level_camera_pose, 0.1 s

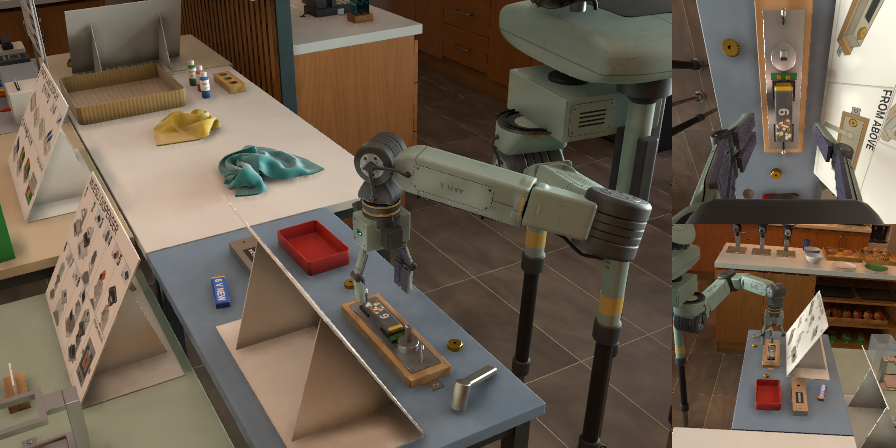R 52 726 1115, 0 100 0, -90 0 -44, 73. Base. Camera 1621, -2 47 88, 100 4 0
R513681529500600500410500456073 B500500500

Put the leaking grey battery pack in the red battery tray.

R513684528500600500410500456073
